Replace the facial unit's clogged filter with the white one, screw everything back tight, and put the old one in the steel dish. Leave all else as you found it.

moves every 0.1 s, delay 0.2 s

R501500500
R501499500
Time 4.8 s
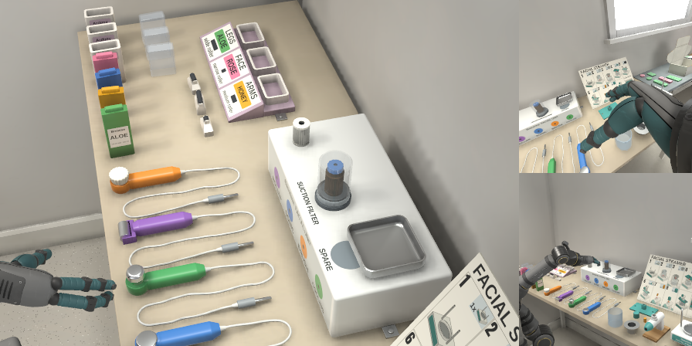C545 R443678388542560568585501447081t513490603i518589604m503590605e349703399

R501496500e500496500
R501491500e500491500
R502485500e500484500
R502479500e500478500
R502474500e500473500
R501468500e502470500
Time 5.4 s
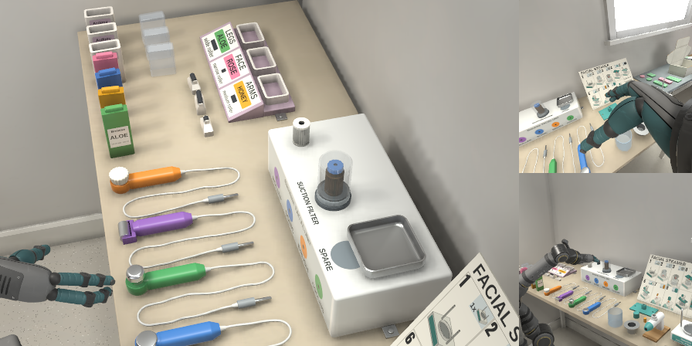C545 R443674388542560568585501447081t513490603i518589604m503590605e349699399

R501465500e503468499
R501464500e503468499
R501465500e503468499
R501469500e501469500
R501470500e500470500
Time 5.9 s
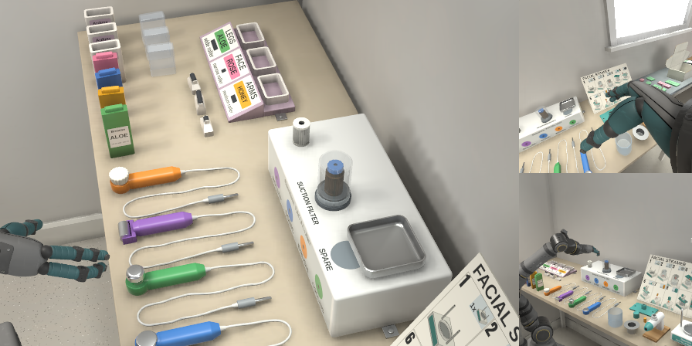C545 R443662388542560568585501447081t513490603i518589604m503590605e350688398

R501470500e500470500
R501470500e500470500
R501469500e500470499
R502470500e500470500
R502471500e499470500
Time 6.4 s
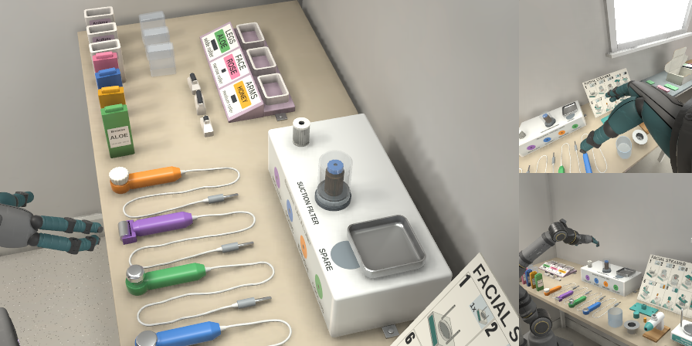C545 R443652388542560568585501447081t513490603i518589604m503590605e350679398

R502470500e500469500
R501470500e499469500
R501469500e500469500
R501468500e501469500
R501470500e500470500
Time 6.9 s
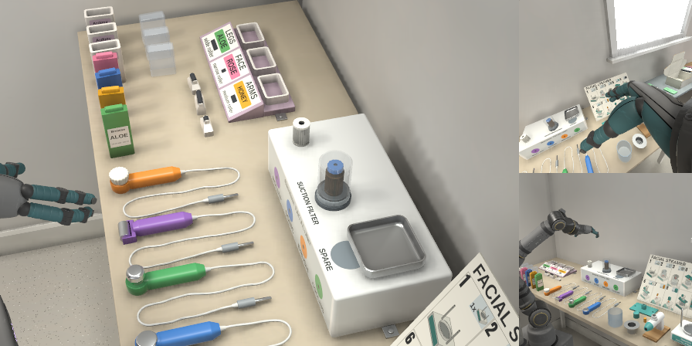C545 R443640388542560568585501447081t513490603i518589604m503590605e350667398

R501471500e500470500
R501471500e499470500
R502470500e499470500
R502469500e500469500
R502470500e500469500
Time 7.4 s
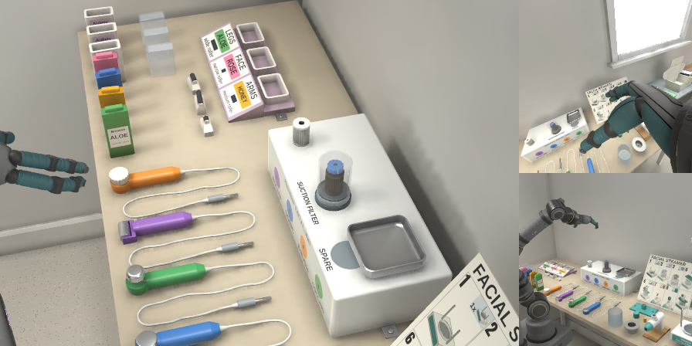C545 R443629388542560568585501447081t513490603i518589604m503590605e350656398

R501470500e500469500
R501469500e500469500
R501469500e500469500
R502469500e500469500
R502471500e499469500
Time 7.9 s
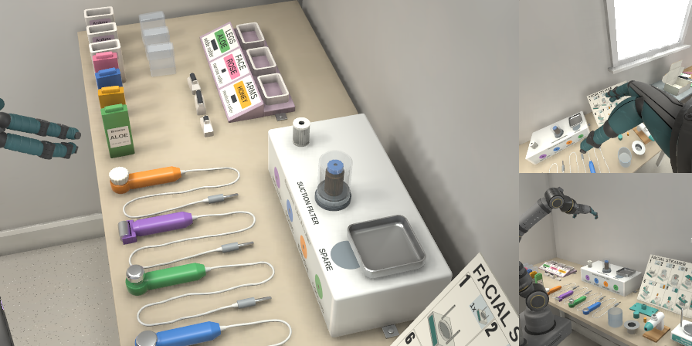C545 R443618388542560568585501447081t513490603i518589604m503590605e350645398

R502474500e497470501
R501478500e496474501
R501484500e497481501
Re499488500
R502495500
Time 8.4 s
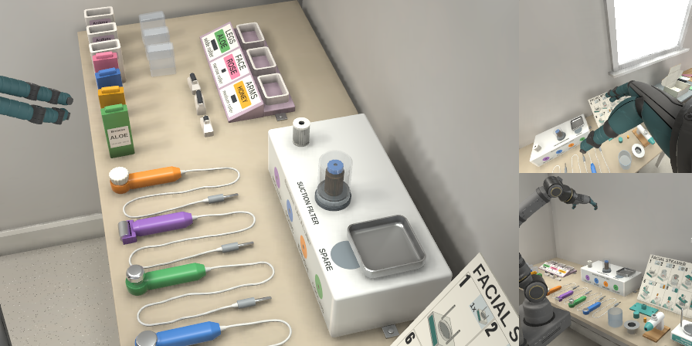C545 R443608388542560568585501447081t513490603i518589604m503590605e349634399

hold
hold
hold
hold
B504504497
B512512492
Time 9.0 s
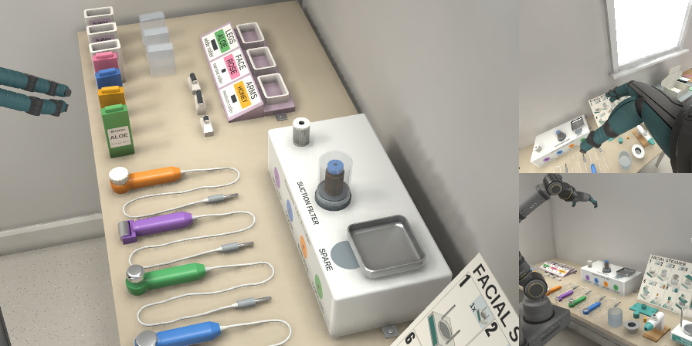C545 R443606388542560568585501447081t513490603i518589604m503590605e349631399

B522522485
B532531478
B540538472
B546543468
B549546467
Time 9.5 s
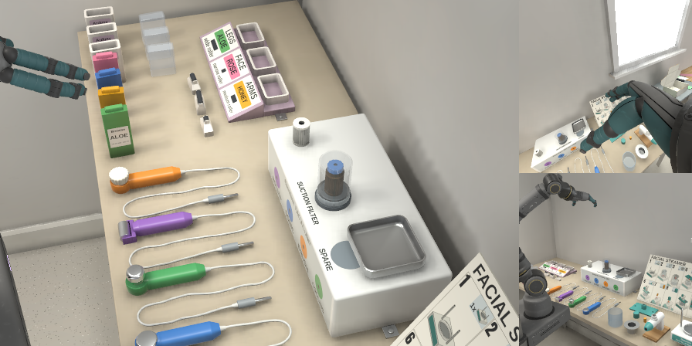C545 R447606396545560566582501443081t513490603i518589604m503590605e353631409

B549546467
B546544468
B540539471
B533532477
B524524483
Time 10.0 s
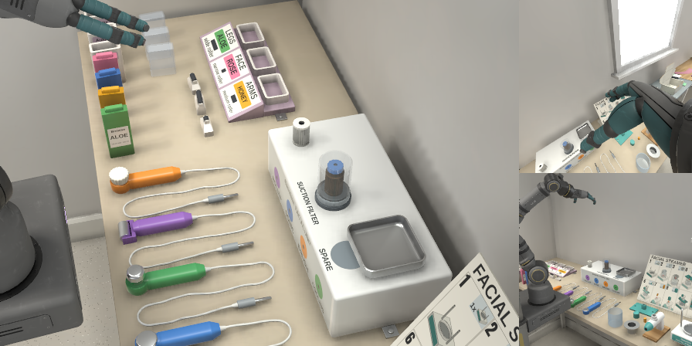C545 R460606418552560561575501434081t513490603i518589604m503590605e367631440

B514514490
hold
hold
hold
hold
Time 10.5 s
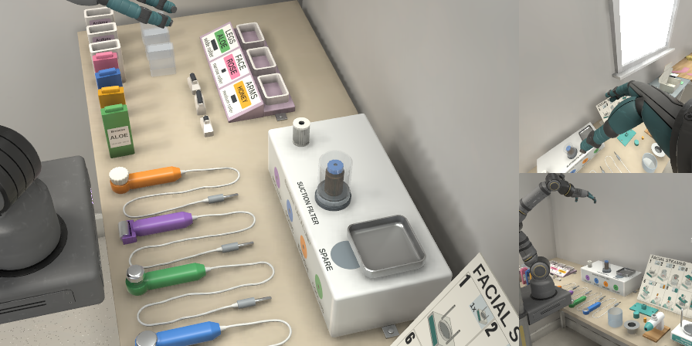C545 R465606425555560558573501431081t513490603i518589604m503590605e375631453

hold
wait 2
R503501500500500501500
R509508500502501504500
R520520501504504510500e508496496
R535537503506508517500e515493492
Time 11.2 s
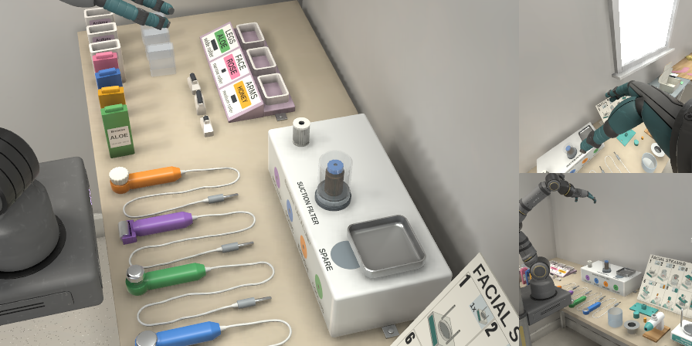C545 R465606424555560558573501431081t513490603i518589604m503590605e374631453

R550555507507512525500e522491488
R560573512507516531500e531489486
R566589518504521535500e539488485
R567600525498524536500e546489486
R565607533491525533500e552490488
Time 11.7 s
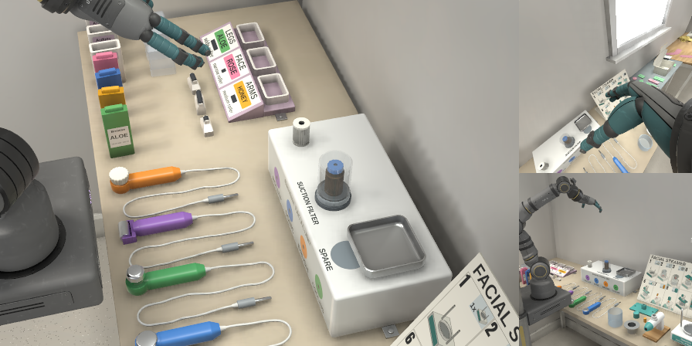C545 R476620426546567558563521425081t513490603i518589604m503590605e380628450

R560609541484524527500e556494491
R554605550479521519500
R547599558476516510500
R541589566476509501500
R534580572479503494500
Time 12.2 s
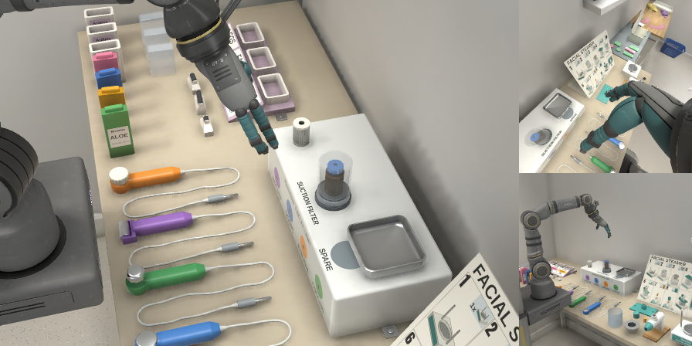C545 R499659437529588538526531409081t513490603i518589604m503590605e399625446

R526569575483497489500
R518558573489494486500e539510512
R511547567493492486500e531510511
R505535555497492489500e524508508
R502523539499494492500
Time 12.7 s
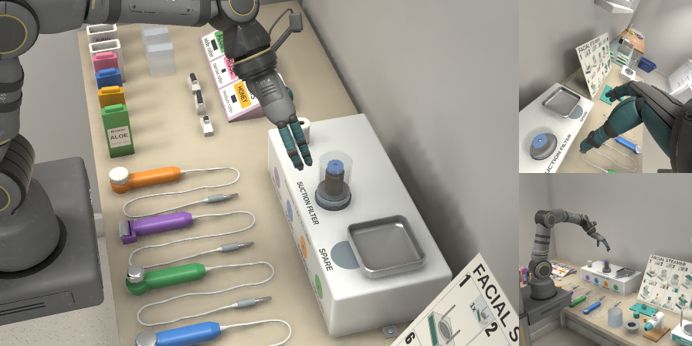C545 R512689462535593512521505402081t513490603i518589604m503590605e418628449

R501513523
hold
R500502503501499499500
hold
R500499499
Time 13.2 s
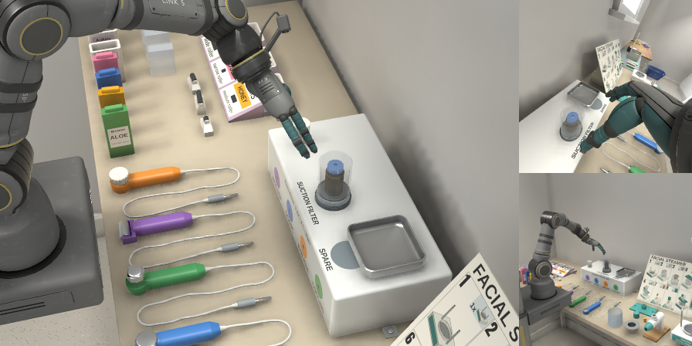C545 R513699477543589512528500404081t513490603i518589604m503590605e425630452

hold
hold
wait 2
R501499498
hold
hold
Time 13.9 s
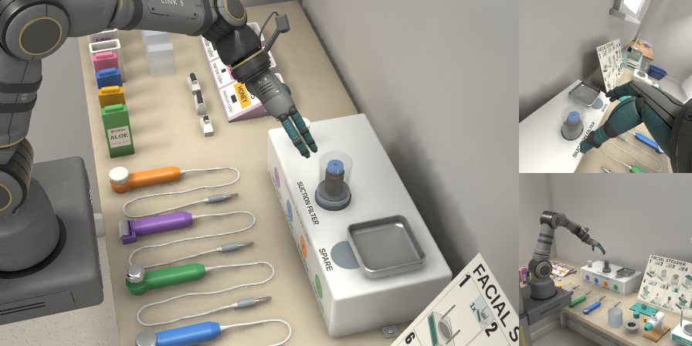C545 R513699477544589513529500404081t513490603i518589604m503590605e425630452

hold
hold
R508504500498500505500t500505501i500495501m500495500
R516509501497501512500
R529517503494502521500t500504501i500495501m500495500
R539525504492503529500t500505500i500496500m500495500
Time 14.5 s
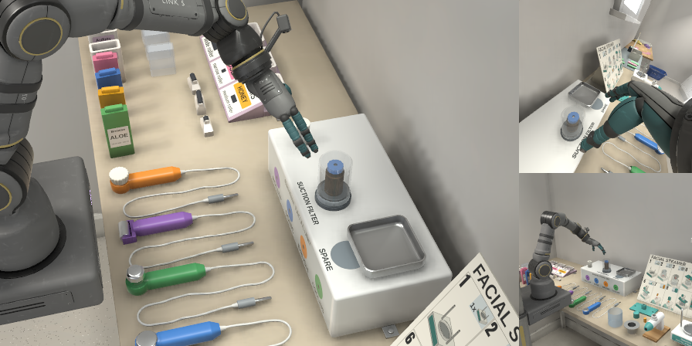C545 R514699477542590513529500404081t513492604i518586605m503587605e425630452

R543532504491505532500t500507501i500496501m500498500
R541537503492507531500t501526501i500485501m500492500
R528540501495511523500t500506501i500497500m500498500
R516541500498515514500t501522499i500486500m500491500
R506538499499516506500t499488499i500507499m500502500
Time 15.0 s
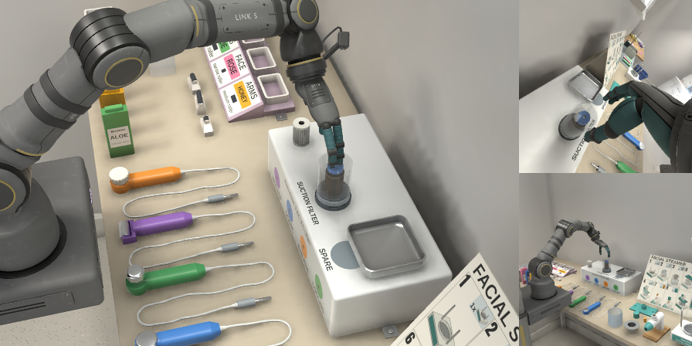C545 R528710478505600501522500402053t513510606i518573606m503579605e452652460

R502532499500515501500i500507499
R501529499499511500500t501483499i500510499
R503519499
Rt501497499i500501500
R500500499500501500500t500501500
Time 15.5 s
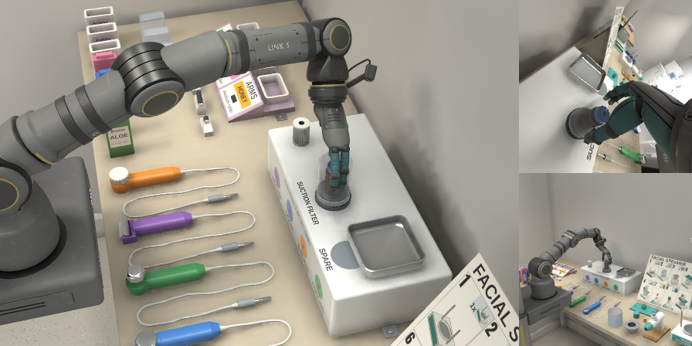C545 R529722478500600500506500400070t512498605i518580605m503581605e457665465

Rt500502500
R500499500
hold
hold
hold
Rt500504500i500496500m500495500
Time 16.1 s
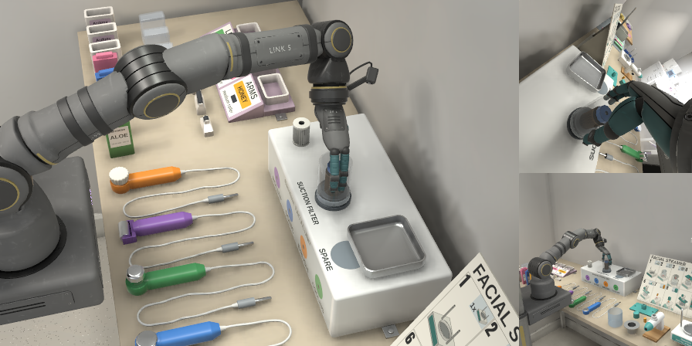C545 R529722478500600500504500400070t513498605i518581606m503581605e458666466

hold
Rt500504500i500496500m500495500
Rt500504500i500496500m500495500
Rt500504500i500496500m500495500
Ri500496500m500495500
Rt500503500i500496500m500495500
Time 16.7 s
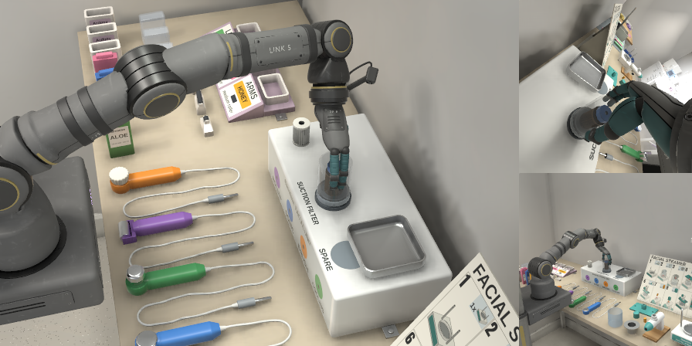C545 R529722478500600500504500400059t513503605i518575606m504574605e458666465

Rt500504500i500496500m500495500
Ri500496500m500500499
Rt500504500i500497500m500498500
Rt501517499i500490499m500494499
Rt502529495i499482497m500489498
Rt502533493i499479496m500488497
R500499499500498500500t502533492i499478496m500486497
R500499499500494500500t502533492i500478496
R500499499500487500500
R500499499500478500500
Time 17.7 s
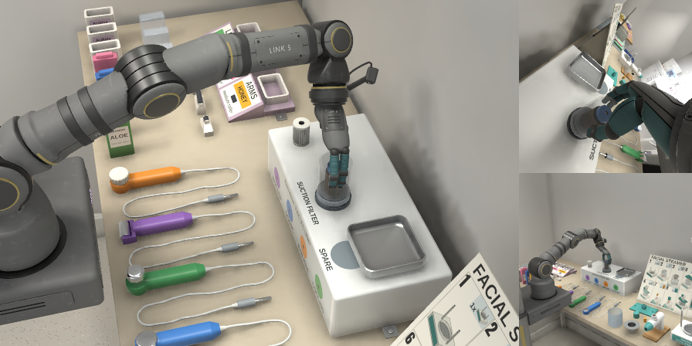C545 R529722478500600500505500400049t513508605i517570605m503569605e458665465

R500499499500468500500e487465479
R500499499501457499500
R501499500501445500500t496533492i500478496
R501499500501435500500
R500499501500429500500t494533492m503488498
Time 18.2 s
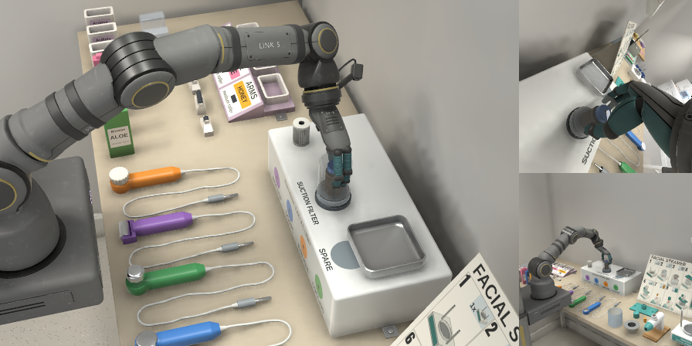C545 R529722478500600500531500405049t518508605i517570605m501568605e455657460

R499499500500427500500e471466459
R498499500500427499500
R498499499500427500500
R497500499500427500500e494501443
R498500499500427500500
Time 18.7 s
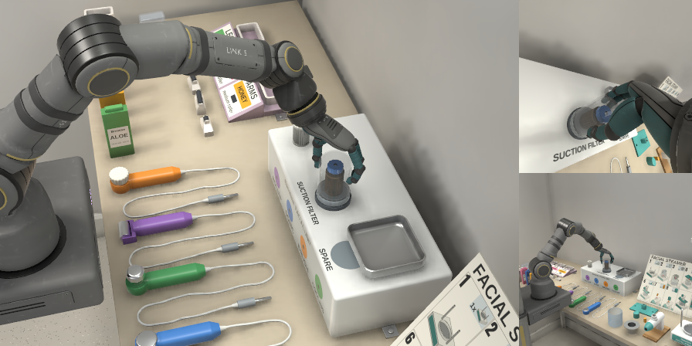C545 R529722479500600500595500469049t512508605i519569605m503569605e443641444

R498500499501428500500
R499499498502428499500
R500498497502428499500t504532493m501485497
R500498497502427499500
R500498497502427500500
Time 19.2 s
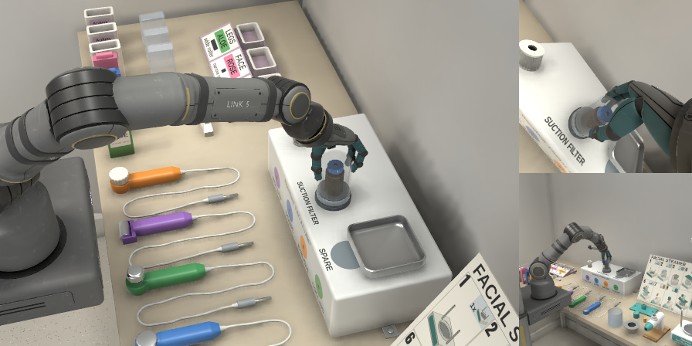C545 R528722479499600498587502550049t509509604i519570605m503571605e446649423

R500499497502427500500
R500499497502427501500
R499499498501438500500
R499499498501458501500
hold
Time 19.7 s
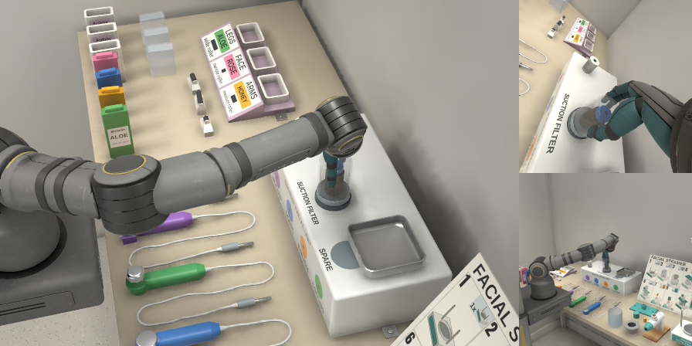C545 R529722478501600499513501599049t512508605i519570605m503570605e458675418

hold
R499499499500497500500t503533492i498478496
hold
hold
hold
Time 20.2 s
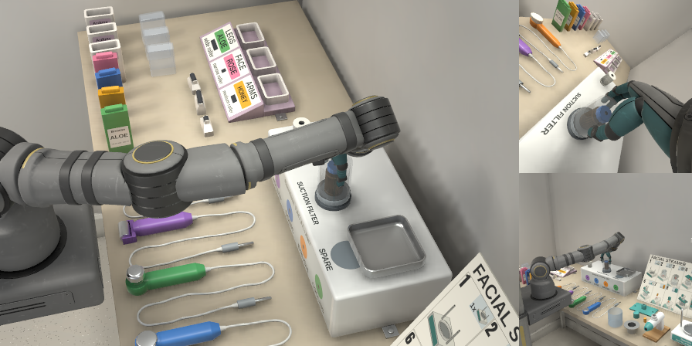C545 R528722478500600500476500597049t512508605i519570605m503570605e464680430

R500499499500501500500t502517498i499489499m501493499
R500499499500502500500t499500500i501500500m500499500
R500499499500503500500t500499500i500501500m500501500
R500499499499507500500t500499500i500501500m500502500e496500489
R500499499499526500500t500499500i499502500m500502500
R500499500499548500500t500498500i500502500m500502500
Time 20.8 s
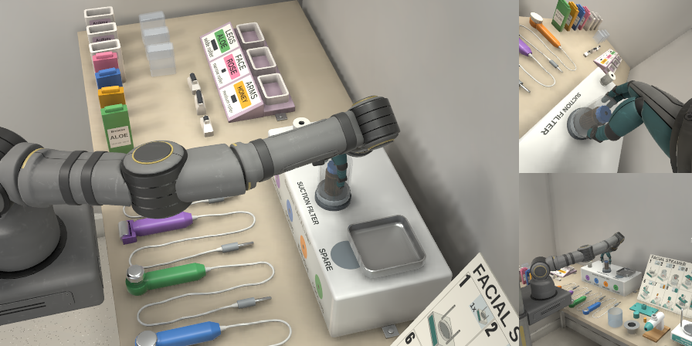C545 R528722478500600501477500597053t512506605i519571605m503571606e463680429

R500499500500566500500t501494500i499505500m500505500
R499499500501575500500t501497500i499505500m500504500e461446459
R498501501502579500500t501499500m500502500
R498502501502580499500i499499500m500499500
R498503501501579499500t500502500i500497500
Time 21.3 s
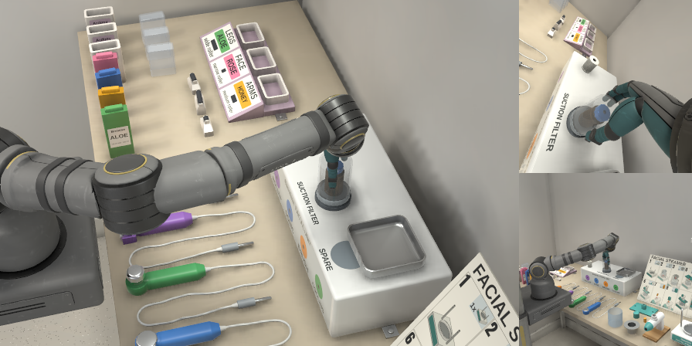C545 R529722478500600498532502595062t512502605i518577605m503576606e456671415

R499501500501578499500i500497500e471427580
R501496498502579498500t500501500
R503492498502580497500
R504492498500581496500e503497561
R503493499499582497500
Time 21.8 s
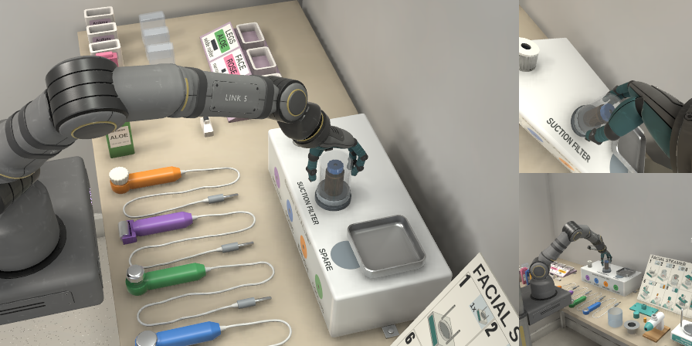C545 R528724479497600498597503524060t512504605i518575605m503576606e444643433

R503496499498582498500
R501498500499582499500
R499500501498580500500
R498501501499577500500
R497501502499560501500t501502500
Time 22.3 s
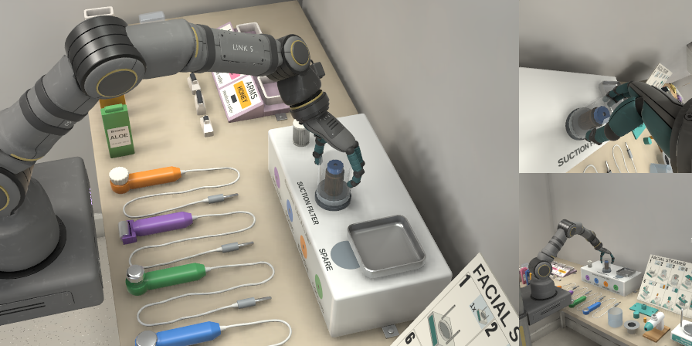C545 R530721478500600501563501422060t512502604i518575605m503575606e451650456

R497502501499538501500
R497501501t501502500
hold
hold
Rt500499500
